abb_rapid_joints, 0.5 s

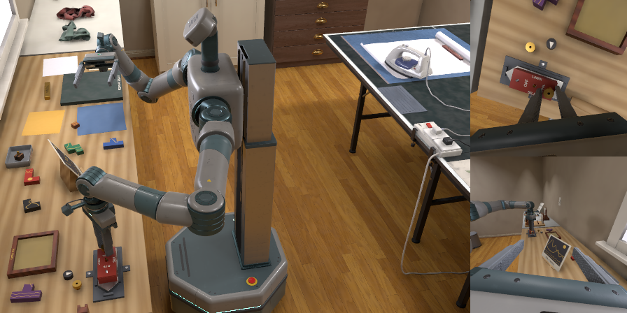R joints 32 41 8 126 -69 79 -12, 489 -197 1082, 23 95 -23, 96 -26 -11, 128. L joints 93 82 -90 117 -88 92 64, 459 495 867, 0 0 -100, 50 -87 0, 35. Torso joints 593. Base. Camera 281 1664 2016, -15 -80 -58, -98 18 1
T_ROB_R: MoveAbsJ [32.4,41.3,7.9,126.2,-69.2,79.3,-12.1], vmax, fine, tool0;
T_ROB_R: g_MoveTo 128.0;
T_ROB_L: MoveAbsJ [93.2,82.1,-90.3,116.8,-88.3,92.2,64.4], vmax, fine, tool0;
T_ROB_L: g_MoveTo 35.3;
Set_torso [592.9];
Set_base [0.0,0.0,0.0];

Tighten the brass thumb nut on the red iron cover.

T_ROB_R: MoveAbsJ [32.4,41.3,8.0,126.2,-69.3,79.3,-12.1], vmax, fine, tool0;
T_ROB_L: MoveAbsJ [95.3,82.3,-92.7,117.0,-88.2,91.6,137.2], vmax, fine, tool0;
Set_base [0.0,0.2,0.0];
